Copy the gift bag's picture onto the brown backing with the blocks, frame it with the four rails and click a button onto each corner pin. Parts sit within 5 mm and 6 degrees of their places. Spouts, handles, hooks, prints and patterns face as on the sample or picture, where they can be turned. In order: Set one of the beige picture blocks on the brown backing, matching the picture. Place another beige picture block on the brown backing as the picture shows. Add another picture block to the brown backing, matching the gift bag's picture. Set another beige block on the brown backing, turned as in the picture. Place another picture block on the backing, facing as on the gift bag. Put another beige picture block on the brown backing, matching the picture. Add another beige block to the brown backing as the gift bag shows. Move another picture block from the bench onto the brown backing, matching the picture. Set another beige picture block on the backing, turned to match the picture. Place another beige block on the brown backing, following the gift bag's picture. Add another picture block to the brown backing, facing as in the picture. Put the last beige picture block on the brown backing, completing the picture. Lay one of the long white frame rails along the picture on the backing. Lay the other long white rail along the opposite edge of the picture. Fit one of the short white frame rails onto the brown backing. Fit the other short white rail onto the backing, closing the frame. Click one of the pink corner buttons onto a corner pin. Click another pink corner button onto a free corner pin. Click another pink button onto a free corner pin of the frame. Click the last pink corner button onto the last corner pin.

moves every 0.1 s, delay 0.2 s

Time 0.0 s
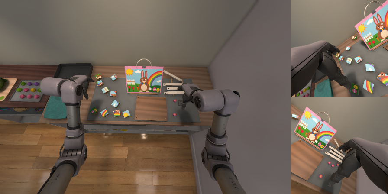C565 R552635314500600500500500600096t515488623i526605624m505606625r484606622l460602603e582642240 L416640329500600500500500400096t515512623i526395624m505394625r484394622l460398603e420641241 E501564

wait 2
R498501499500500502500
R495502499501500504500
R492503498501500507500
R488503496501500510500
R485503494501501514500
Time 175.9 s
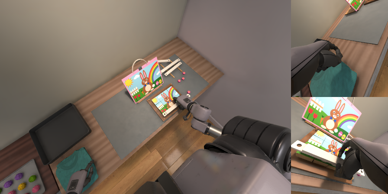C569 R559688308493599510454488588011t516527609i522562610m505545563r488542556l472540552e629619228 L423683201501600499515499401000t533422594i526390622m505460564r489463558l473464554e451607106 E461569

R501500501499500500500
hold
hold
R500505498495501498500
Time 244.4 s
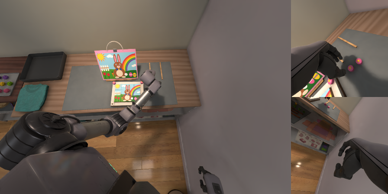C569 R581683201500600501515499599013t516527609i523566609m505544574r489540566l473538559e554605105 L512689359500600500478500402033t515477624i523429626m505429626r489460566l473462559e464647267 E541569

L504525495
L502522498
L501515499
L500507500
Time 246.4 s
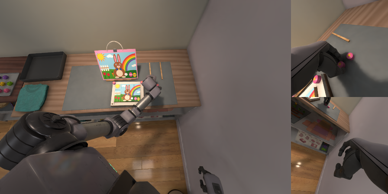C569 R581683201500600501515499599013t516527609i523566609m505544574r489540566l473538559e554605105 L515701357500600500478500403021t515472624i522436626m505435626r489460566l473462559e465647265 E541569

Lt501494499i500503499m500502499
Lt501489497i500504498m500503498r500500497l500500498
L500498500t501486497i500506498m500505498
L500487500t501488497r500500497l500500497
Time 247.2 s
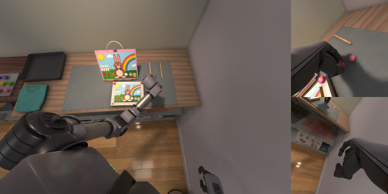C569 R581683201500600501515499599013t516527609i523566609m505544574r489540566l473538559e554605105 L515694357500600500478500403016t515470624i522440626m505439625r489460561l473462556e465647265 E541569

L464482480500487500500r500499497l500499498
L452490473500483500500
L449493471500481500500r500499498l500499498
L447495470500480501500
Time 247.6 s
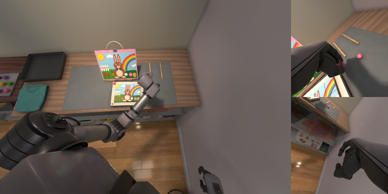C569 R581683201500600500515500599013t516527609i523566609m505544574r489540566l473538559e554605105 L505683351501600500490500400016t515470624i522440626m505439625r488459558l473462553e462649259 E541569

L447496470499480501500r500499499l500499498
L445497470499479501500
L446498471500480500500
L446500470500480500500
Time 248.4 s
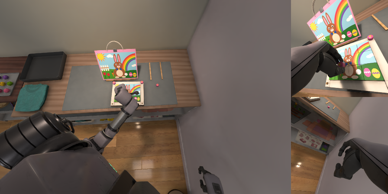C569 R581683201500600500515500599013t516527609i523566609m505544574r489540566l473538559e554605105 L464681326501600500543500410016t515470624i522440626m505439625r488458556l472460551e434651235 E541569

L453512474500483501500
L461511479499486500500
L470509484499489500500
L484505491500494500500
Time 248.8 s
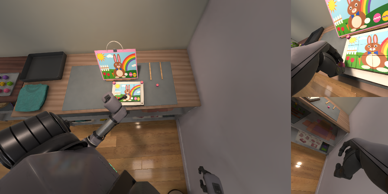C569 R581683201500600500515500599013t516527609i523566609m505544574r489540566l473538559e554605105 L443685314501600501565500424016t515470624i522440626m505439625r488458556l472460551e416646226 E541569

hold
hold
hold
L503507505497499504500
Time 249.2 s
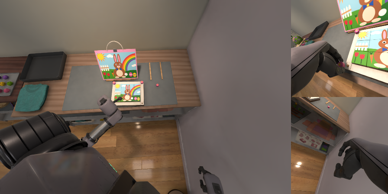C569 R581683201500600500515500599013t516527609i523566609m505544574r489540566l473538559e554605105 L435687310501600501573500431016t515470624i522440626m505439625r488458556l472460551e408642224 E541569

L506513508495499507500
L507514508496500506500
L503512504497500503500
L499511501
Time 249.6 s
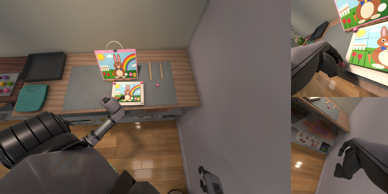C569 R581683201500600501515499599013t516527609i523566609m505544574r489540566l473538559e554605105 L437691312495600496573501432016t515470624i522440626m505439625r488458556l472460551e412645227 E541569

L500508501
L500505501
hold
L500500500t503488497r500499499
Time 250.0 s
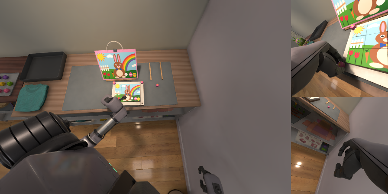C569 R581683201500600501515499599013t516527609i523566609m505544574r489540566l473538559e554605105 L437694312493600494573501432016t515470624i522440626m505439625r488458556l472460551e414646229 E541569

hold
Lt502491498i500504499m500504499
Lt500497499i500502499m500501499r500501501
Lt499500500i500499500m500499500
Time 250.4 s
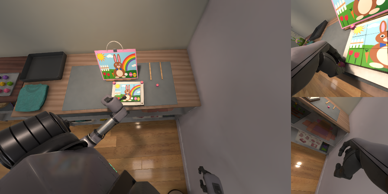C569 R581683201500600500515499599013t516527609i523566609m505544574r489540566l473538559e554605105 L437695312493600494573501432015t515470624i522440626m505439625r488457555l472460551e414646229 E541569

Lt499501500
Lm500499500
Lt500501500i500499500m500499500
Lt500503500i500497500m500497500
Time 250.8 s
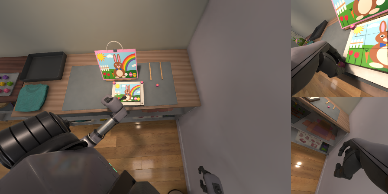C569 R581683201500600501515499599013t516527609i523566609m505544574r489540566l473538559e554605105 L437695312494600494573501432019t514472625i522439626m505438625r488458556l472460551e414646229 E541569

Lt500507500i501491500m500492500r500501503l500501502
L500499500t501506500i501491500r500501505l500501504
L500490500t501503500r500501505l500501504
L501481499t501499500r500501505l500501505
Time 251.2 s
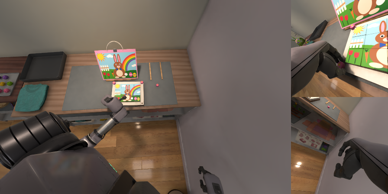C569 R581683201500600501515499599013t516527609i523566609m505544574r489540566l473538559e554605105 L437695312494600494573501432029t514477625i522433626m505432625r488458558l472461552e414646229 E541569

L505482493500500495500r500501504l500501504
L510491487499500489500r500501503l500501504
L509501488499500490500r500500502
L506506493499500494500
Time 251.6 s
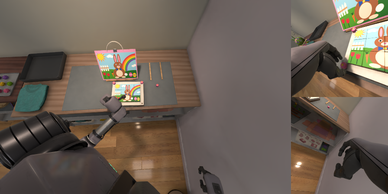C569 R581683201500600501515499599013t516527609i523566609m505544574r489540566l473538559e554605105 L438689311496600494573499432033t515477625i523429626m505429625r489460564l473462557e414646228 E541569

L503508497499500497500
L501508499
L500509499
L501512498i500499500
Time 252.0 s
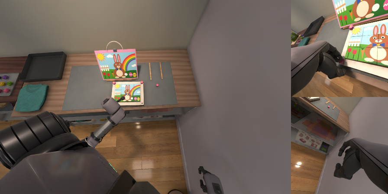C569 R581683201500600501515499599013t516527609i523566609m505544574r489540566l473538559e554605105 L441690308507600494573491432032t515477625i523429625m505430625r489460566l473463560e413644224 E541569

L501514497
L501516496i500496501m500496502
hold
Li501493503m500493503
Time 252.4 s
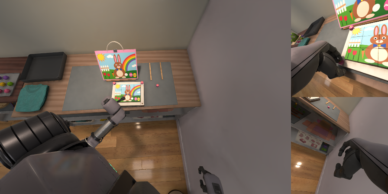C569 R581683201500600501515499599013t516527609i523566609m505544574r489540566l473538559e554606105 L441691309506600495573492432028t515477625i522434623m505434623r489460566l473463560e413644224 E541569

L503514495i501492504m500492504
Li501491504m500491504
L503514495i501490504m500490504
L503509495i501489503m500489504
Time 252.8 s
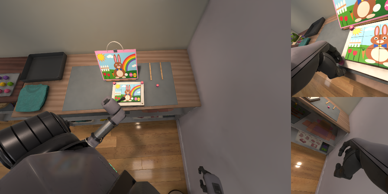C569 R581683201500600501515499599013t516527609i523566609m505544574r489540566l473538559e554606105 L441691309505600496573493432028t515477625i522434624m505434624r489460566l473463560e413644224 E541569

L502503495497501498500i501488503m500489504
L501497497i501488502m500490503
L501491499m500492502
L506485504499503499500i500497499m500495500
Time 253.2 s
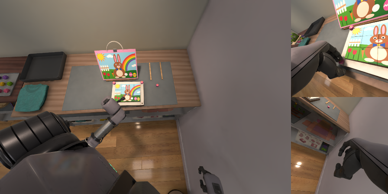C569 R581683201500600501515499599013t516527609i523566609m505544574r489540566l473538559e554605105 L441690308506600494573492432034t515477625i523428627m505428626r489460566l473463560e413644224 E541569

L514482509500508500500i500506498m500504498
L528487516501515500500i499507499m500507498
L539492522501521500500i500505499
L549494527502525500500m500503499
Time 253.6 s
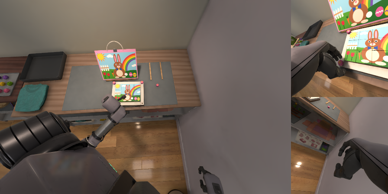C569 R581683201500600500515499599013t516527609i523566609m505544574r489540566l473538559e554605105 L445684310506600493567491426037t515477625i523425626m505424626r489460566l473463560e415645225 E541569

L552494530502527500500i500501500
L552495530502528500500m500501500
L552495530502528499500
L553496531502529499500
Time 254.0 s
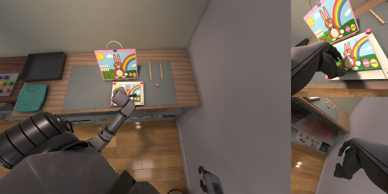C569 R581683201500600500515499599013t516527609i523566609m505544574r489540566l473538559e554605105 L465682322503600494536493407033t515477625i523429626m505429625r489460566l473463560e431650231 E541569

L554498531502529499500
L552501530503528499500
L553503530503529499500
L553506530502529500500
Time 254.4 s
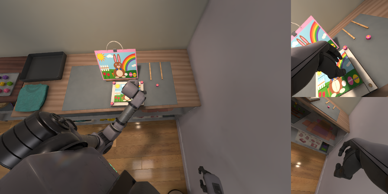C569 R581683201500600501515499599013t516527609i523566609m505544574r489540566l473538559e554605105 L487680335501600495495495400033t515477625i523429626m505429626r489460566l473463560e445652243 E541569

L552508530502528500500
L550511529502527499500
L546512527502525499500
L539511522501521499500
